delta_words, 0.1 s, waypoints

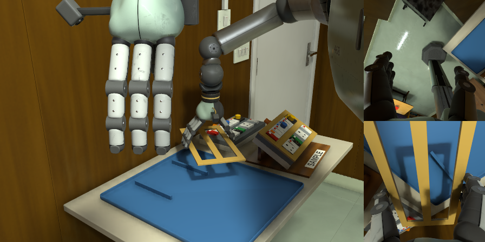R 81 502 1134, -2 100 2, -98 -2 -21, 126, tips 0 -83 141, 23 83 141, 0 83 142, -23 83 141. L -36 141 403, 0 100 0, 12 0 99, 126, tips 0 76 145, 23 -74 147, 0 -74 147, -23 -74 147. Base. Camera 598, -1 35 94, 100 2 0

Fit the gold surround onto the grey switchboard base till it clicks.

R right 17 up 3 away 48 cw 9t500520508i500490504m500489505r500490504 L near 1 tipaway 0 B500500500
